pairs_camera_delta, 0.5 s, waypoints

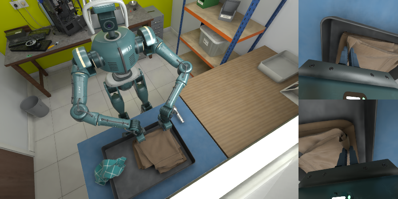R -54 273 967, 15 58 80, -43 -69 58, 9. L 105 209 1000, 3 65 76, 43 68 -60, 7. Base. Camera 1021, -4 -54 -84

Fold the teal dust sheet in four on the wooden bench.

R: position x=-2 y=-22 z=-35 rotation rx=-0.6 ry=+1.9 rz=-1.2 grip=+19 | L: position x=-1 y=-23 z=-35 rotation rx=-1.8 ry=-0.6 rz=+0.5 grip=+21 | base forward=+0 left=+0 turn_left=+0.0
